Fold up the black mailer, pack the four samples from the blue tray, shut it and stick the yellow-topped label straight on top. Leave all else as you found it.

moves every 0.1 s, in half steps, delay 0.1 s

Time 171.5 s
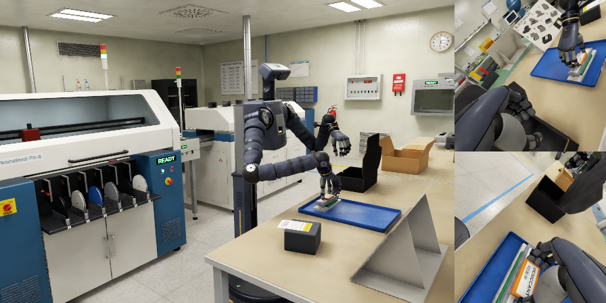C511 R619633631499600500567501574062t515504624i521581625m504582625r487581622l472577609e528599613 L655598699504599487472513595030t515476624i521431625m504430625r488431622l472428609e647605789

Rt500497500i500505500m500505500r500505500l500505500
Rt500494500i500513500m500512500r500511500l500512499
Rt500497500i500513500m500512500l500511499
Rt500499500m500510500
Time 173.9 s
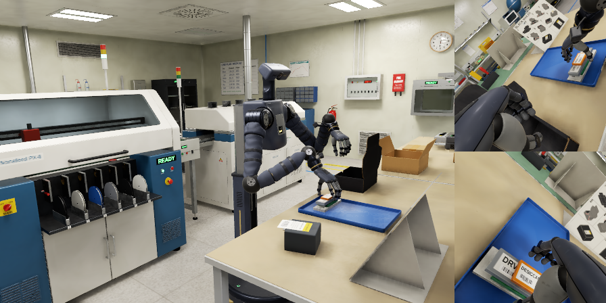C511 R620635631499600500574501433078t515500624i521593625m504593625r487594622l473593608e529619639 L655598700504599487472513595030t515476624i521431625m504430625r488431622l472428609e647605789

R499542502
R499534502
R499520502
hold
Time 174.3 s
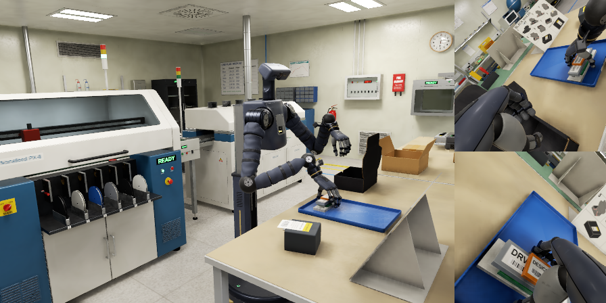C511 R620643631499600500574501433078t515500624i521593625m504593625r487594622l473593608e525619642 L655598700504599487472514595030t515476624i521431625m504430625r488431622l472428609e647605789

hold
Rt500505500i500496500m500496500r500496500l500495501
Rm500495500
Rt500505500i500495500m500495500r500496500l500495501
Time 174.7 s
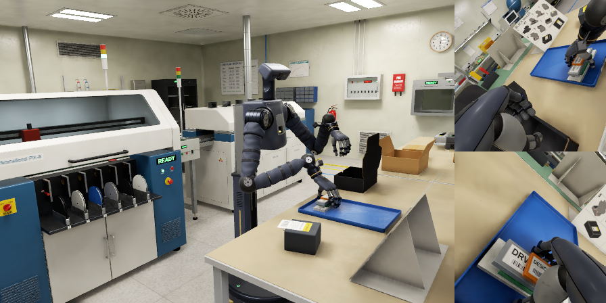C511 R620643631499600500574500433074t515503624i521591625m504592625r487592622l473589609e525619642 L655598700504599487472514595030t515476624i521431625m504430625r488431622l472428609e647605789

Rt500505500i500495500m500495500r500495500l499499499
Rt500505500i500495500m500495500l499501499
Rt500505500i500495500m500495500r500495500l499503498
Rt500505500i500495500m500495500r500495500l499503498
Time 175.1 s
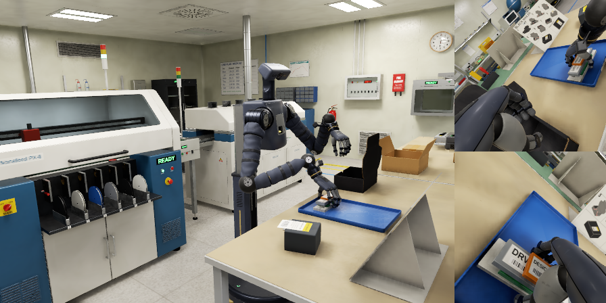C511 R620643631499600500574500433062t515509624i521586625m504586625r487586622l474583611e525619642 L655598700504599487472514595030t515476624i521431625m504430625r488431622l472428609e647605789

R500502500t500505500i500495500m500495500r500495500l499503498
Rt500504500i500495500m500495500r500495500l499508498
Rt500499500i500495500m500501500r500499500
Ri500495500m500501500
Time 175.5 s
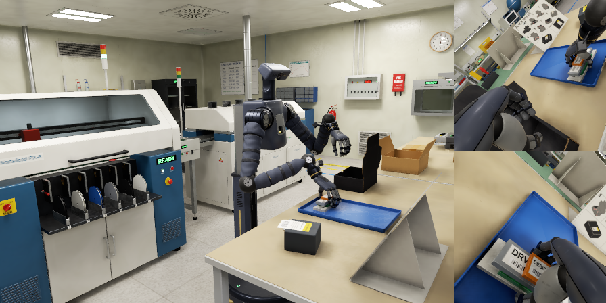C511 R620643631500600500574500433056t515512624i521583625m504582625r487582622l473586610e525619642 L655598700504599487472514595030t515476624i521431625m504430625r488431622l472428609e647605789

Rt500501500i500499500m499500500
Rt500511499i500496500m500496500r500499500
Rt501521497i500490499m500494499r500497499l500499500
R500498500t502527495i500486498m500492499r500496499
R500478500l500499500
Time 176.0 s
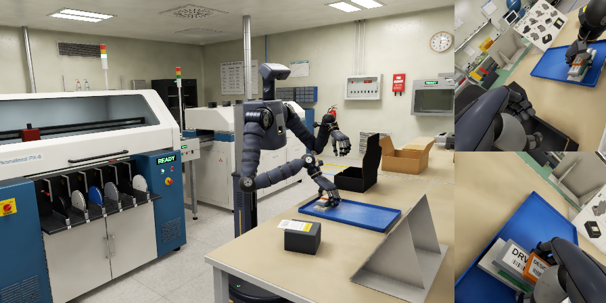C511 R620643631500600500574500433053t515514624i521582625m504582625r487582622l473589609e525619642 L655598700504599487472514595030t515476624i521431625m504430625r488431622l472428609e647605789

R500454500t501526495i500485498m500491498r501496500l500498501
R501442498
R500444500
R500464500m501492499l500501500
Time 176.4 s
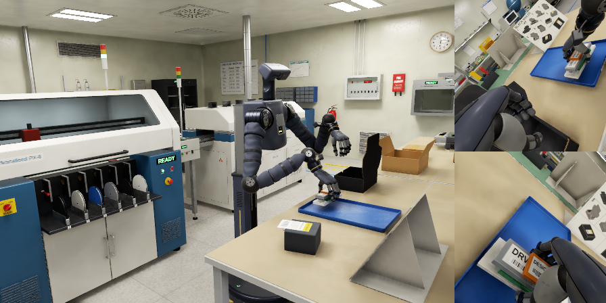C511 R620634631499600500574501433053t516514624i521581625m504581625r488581622l473588610e528619640 L655598699504599487472513595030t515476624i521431625m504430625r488431622l472428609e647605789

R500486500
hold
hold
R513468495500492500500
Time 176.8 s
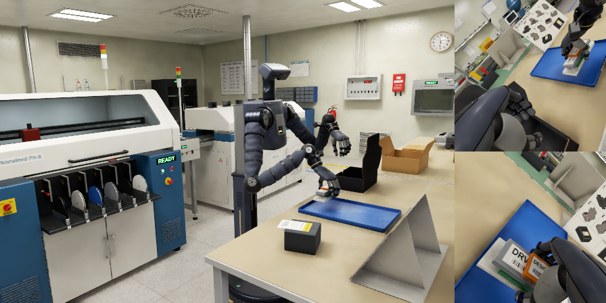C511 R620631631499600500574501433053t516514624i521581625m504581625r488581622l473588610e530619639 L655598699504599487472513595030t515476624i521431625m504430625r488431622l472428609e647605789

R526438489500482500500
R532426485500478500500e554478454
R530426485500478500500e556476454
R530426487500480500500m500491498r500497500e558474460
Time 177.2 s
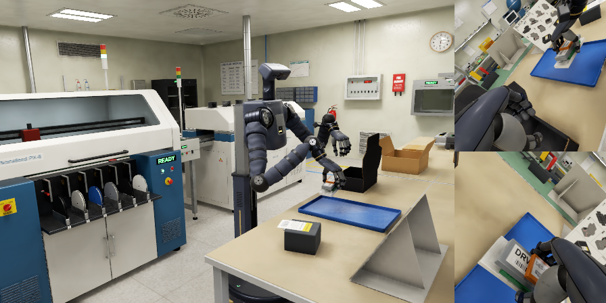C511 R626618628499600500582501443053t515514624i522581625m505581625r488579622l473588610e539616633 L655598699504599487472513595030t515476624i521431625m504430625r488431622l472428609e647605789

R527432488500482500500r500497500
R517456492500488500500
Ri499483498m500495499r500497500
hold
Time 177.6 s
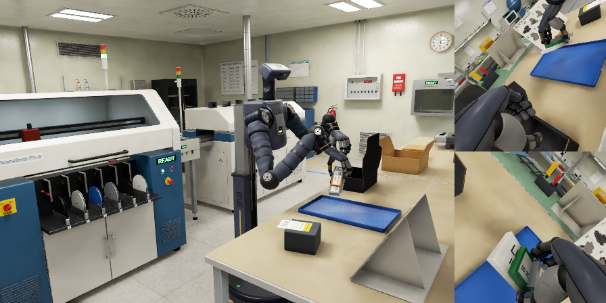C511 R630607626499600500588501453051t515515624i522582625m505579625r488576622l473588610e549611626 L655598700504599487472514595030t515476624i521431625m504430625r488431622l472428609e647605789

Rr500497499
hold
hold
R502500501
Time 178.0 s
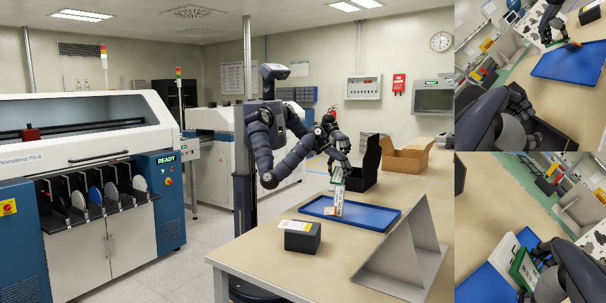C511 R630607626499600500588501453051t515515624i522582625m504579625r488573621l473588610e549611626 L655598699504599487472513595030t515476624i521431625m504430625r488431622l472428609e647605789

R502502501
hold
hold
hold
Rt503525495m500494499 B500500498
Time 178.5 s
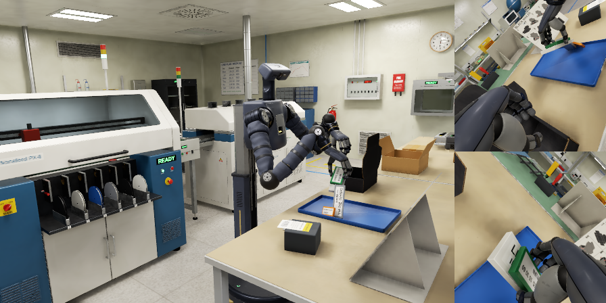C511 R630607626499600500588501453051t515515624i522582625m504579625r488573621l473588610e549611626 L655598700504599487472513595030t515476624i521431625m504430625r488431622l472428609e647605789

B500500491
B500500481
B500500470
R497500497 B500500460
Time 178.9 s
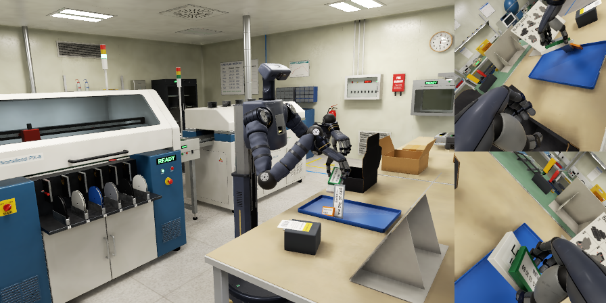C511 R626607623499600500586501449051t515515624i522582625m504579625r488573621l473588610e547611626 L653598696503599487475514596030t515476624i521431625m504430625r488431622l472428609e649605787

L497500497 B500500451
B500500444
R497498501 B500500437
R497498501 B500500432
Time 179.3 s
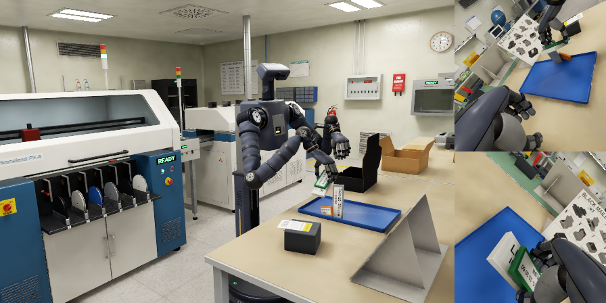C511 R608607612499600500577501436051t515515624i522582625m504579625r488573621l473588610e531611628 L646598680501599487491514599030t515476624i521431625m504430625r488431622l472428609e655606772

B500500427
B500500424
B500500421
Rt504524495r500500501 B500500421
